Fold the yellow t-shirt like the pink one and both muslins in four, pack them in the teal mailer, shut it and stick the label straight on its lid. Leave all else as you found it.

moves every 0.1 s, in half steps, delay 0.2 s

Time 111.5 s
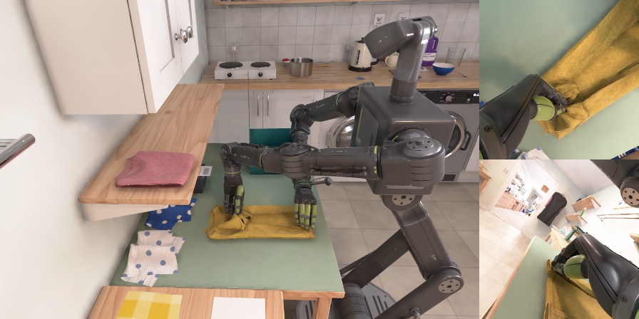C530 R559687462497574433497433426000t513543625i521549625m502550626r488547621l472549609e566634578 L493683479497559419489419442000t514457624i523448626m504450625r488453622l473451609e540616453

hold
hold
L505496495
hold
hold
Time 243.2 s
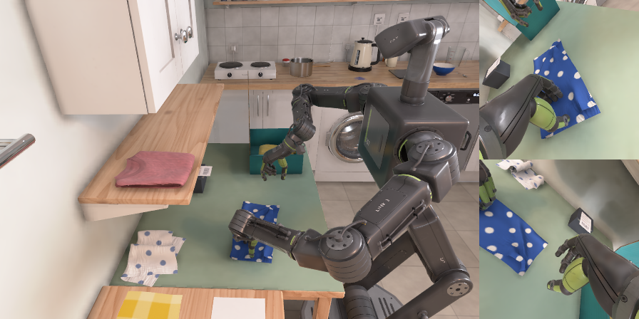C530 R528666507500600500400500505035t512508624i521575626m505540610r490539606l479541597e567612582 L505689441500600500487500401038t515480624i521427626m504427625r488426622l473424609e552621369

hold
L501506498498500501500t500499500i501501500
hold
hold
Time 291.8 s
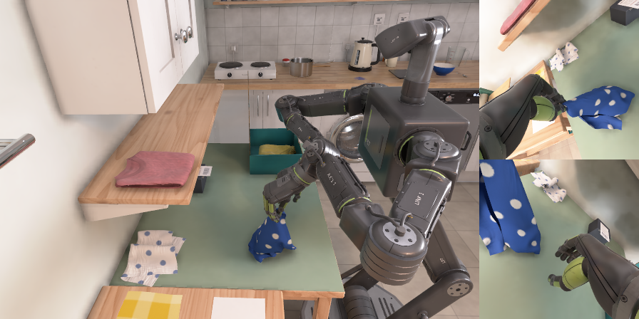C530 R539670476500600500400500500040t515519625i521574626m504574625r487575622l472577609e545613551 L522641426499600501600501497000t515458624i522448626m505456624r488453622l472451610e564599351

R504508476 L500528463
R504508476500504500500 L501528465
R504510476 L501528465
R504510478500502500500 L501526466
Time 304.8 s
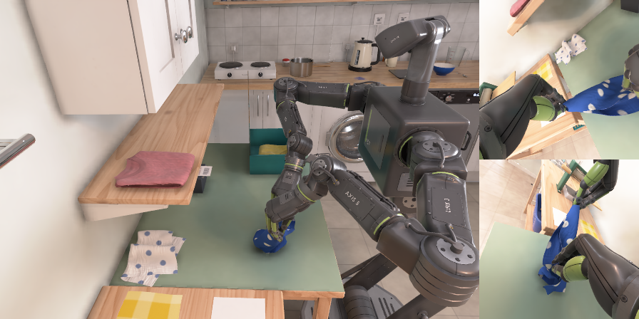C530 R537661449499600490455491411000t515540624i521551626m504548625r487546622l472549609e542594548 L523642411500600500600500496000t515458624i522448626m505456624r488453622l472451610e581599340

R495452526488490503500 L504476501
R494452524486490504500 L503476503
R496452522486492502500 L503476503
R495454520486492502500 L505474503
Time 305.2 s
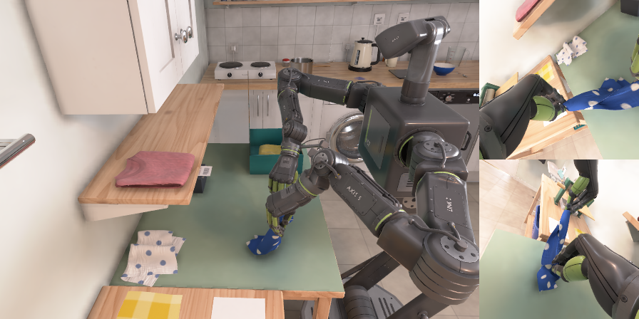C530 R535651454499598481461482410000t515540624i521551626m504548625r487546622l472549609e546588558 L523637411500600500600500496000t515458624i522448626m505456624r488453622l472451610e581597340

R495452518485490504500 L504472501
R496452516485490504500e523462523 L504472501
R496452516484492502500e524456518 L504472501
R494452516484492502500e525468522 L505472503
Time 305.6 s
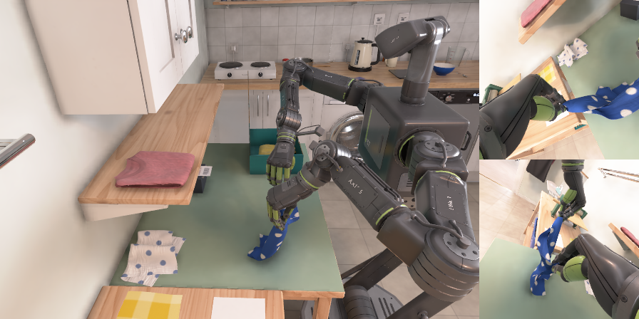C530 R533641457498595470468471410000t515540624i521551626m504548625r487546622l472549609e552582565 L524632411500600500600500496000t515458624i522448626m505456624r488453622l472451610e580596340

R492452517485492504500e520510530 L505474503
R494452516485492504500e519542538 L505472503
R495452518486492504500 L505472503
R496452518486492504500 L504472501
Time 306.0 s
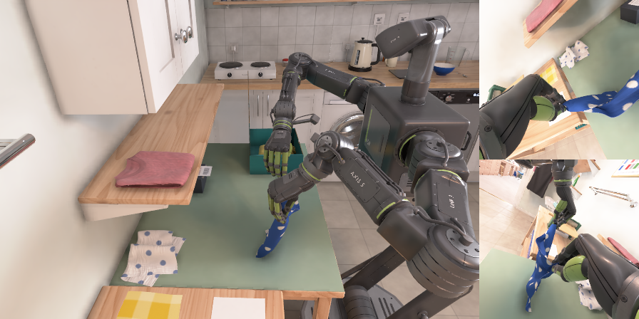C530 R531630459498591459474460412000t515540624i521551626m504548625r487546622l472549609e557577571 L524626411500600500600500496000t515458624i522448626m505456624r488453622l472451610e580594341

R498454515486494504500 L504472501
R500472508 L504482501
hold
R502498499
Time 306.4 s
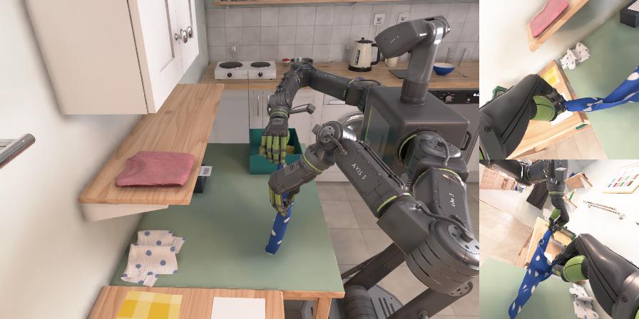C530 R530621462498587450479451415000t515540624i521551626m504548625r487546622l472549609e560587577 L525621411500600500600500496000t515458624i522448626m505456624r488453622l472451610e579592341

hold
L502498501
R502498501
hold
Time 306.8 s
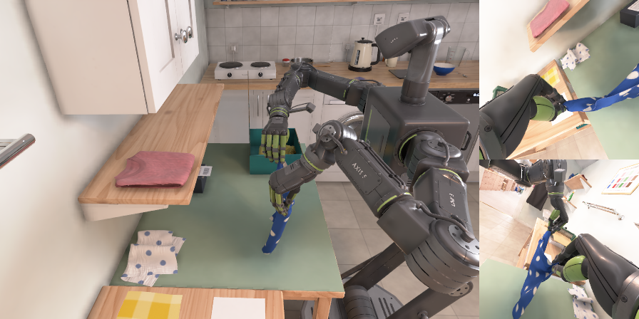C530 R530620462498587450479451415000t515540624i521551626m504548625r487546622l472549609e561587578 L525621411500600500600500496000t515458624i522448626m505456624r488453622l472451610e579592341

hold
hold
B495501500
B484503500
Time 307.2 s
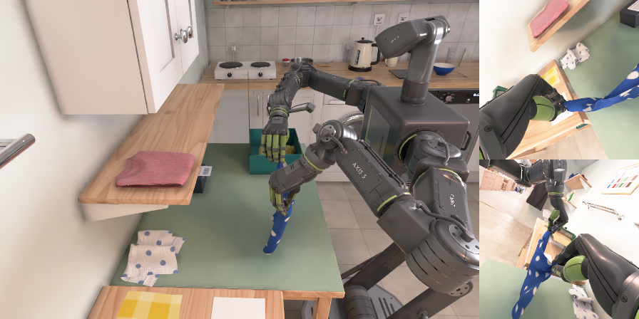C530 R530620462498587450479451415000t515540624i521551626m504548625r487546622l472549609e561587578 L525621411500600500600500496000t515458624i522448626m505456624r488453622l472451610e579592341

B469506499
B456508499
B447510499
B442511499
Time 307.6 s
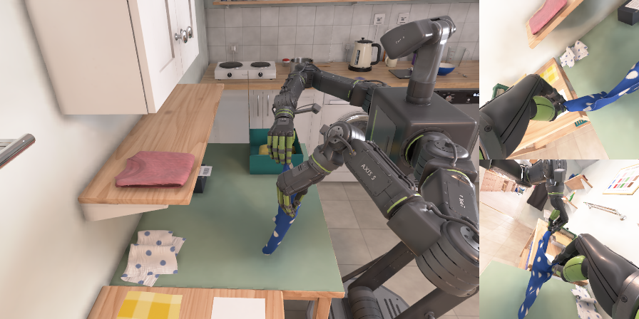C530 R537621461499587450478451416000t515540624i521551626m504548625r487546622l472549609e567587576 L532621409501600500600499496000t515458624i522448626m505456624r488453622l472451610e586592340

B442511498
R494502500500500500500 L492502502500500500500 B446510498
R490502503 B453509499
B463507499
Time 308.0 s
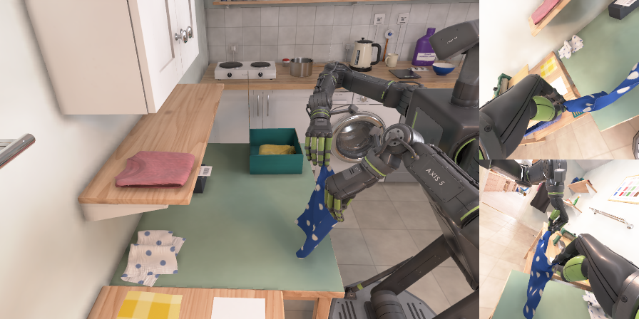C530 R565620455497587450479451415000t515540624i521551626m504548625r487546622l472549609e592587571 L559620403500600500600500495000t515458624i522447626m505456624r488453622l472451610e609592334

B476505499
B490502500
hold
hold
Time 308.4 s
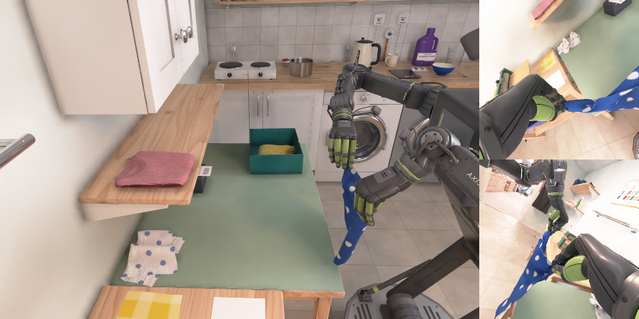C530 R579620451497587451478451415000t515540624i521551626m504548625r487546622l472549609e609587567 L574620400499600500600501495000t515458624i522447626m505456624r488453622l472451610e625592331

hold
hold
hold
hold
